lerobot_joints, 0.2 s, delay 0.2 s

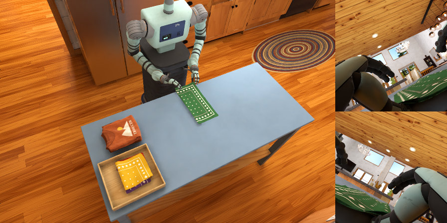R joints -27 2 -25 116 -42 11 42, 349 -61 870, 74 44 -52, 57 0 82, 55, tips 13 5 104, 18 73 105, 3 73 105. L joints -13 24 -42 116 -98 -27 131, 351 65 869, 73 -44 -51, -57 0 -82, 55, tips 12 -6 105, 18 -73 105, 4 -73 105. Torso joints 280. Base. Camera 1237 -628 2098, -50 27 -82, 44 90 3
{"right_j1.pos": -26.8, "right_j2.pos": 1.6, "right_j3.pos": -25.1, "right_j4.pos": 115.6, "right_j5.pos": -42.0, "right_j6.pos": 11.3, "right_j7.pos": 42.0, "right_grip.pos": 69, "right_thumb_x.pos": 12.8, "right_thumb_y.pos": 5.3, "right_thumb_z.pos": 104.4, "right_index_x.pos": 17.6, "right_index_y.pos": 73.1, "right_index_z.pos": 105.3, "right_middle_x.pos": 3.4, "right_middle_y.pos": 73.3, "right_middle_z.pos": 105.4, "left_j1.pos": -13.1, "left_j2.pos": 24.0, "left_j3.pos": -41.6, "left_j4.pos": 116.2, "left_j5.pos": -97.7, "left_j6.pos": -26.8, "left_j7.pos": 131.5, "left_grip.pos": 68, "left_thumb_x.pos": 12.3, "left_thumb_y.pos": -5.8, "left_thumb_z.pos": 104.6, "left_index_x.pos": 18.0, "left_index_y.pos": -73.4, "left_index_z.pos": 105.3, "left_middle_x.pos": 3.7, "left_middle_y.pos": -73.5, "left_middle_z.pos": 105.2, "t1.pos": 279.9, "forward.pos": 0.0, "left.pos": 0.0, "turn_left.pos": 0.0}

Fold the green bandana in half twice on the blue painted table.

{"right_j1.pos": -27.9, "right_j2.pos": 0.7, "right_j3.pos": -24.8, "right_j4.pos": 115.1, "right_j5.pos": -42.2, "right_j6.pos": 12.3, "right_j7.pos": 41.2, "right_grip.pos": 56, "right_thumb_x.pos": 12.9, "right_thumb_y.pos": 14.5, "right_thumb_z.pos": 104.4, "right_index_x.pos": 17.6, "right_index_y.pos": 67.2, "right_index_z.pos": 105.3, "right_middle_x.pos": 3.4, "right_middle_y.pos": 68.5, "right_middle_z.pos": 105.5, "left_j1.pos": -13.4, "left_j2.pos": 24.3, "left_j3.pos": -41.9, "left_j4.pos": 116.0, "left_j5.pos": -97.9, "left_j6.pos": -27.2, "left_j7.pos": 131.9, "left_grip.pos": 52, "left_thumb_x.pos": 12.8, "left_thumb_y.pos": -13.2, "left_thumb_z.pos": 104.6, "left_index_x.pos": 18.0, "left_index_y.pos": -64.9, "left_index_z.pos": 105.3, "left_middle_x.pos": 3.7, "left_middle_y.pos": -66.7, "left_middle_z.pos": 105.3, "t1.pos": 279.9, "forward.pos": 0.0, "left.pos": -0.2, "turn_left.pos": 0.0}
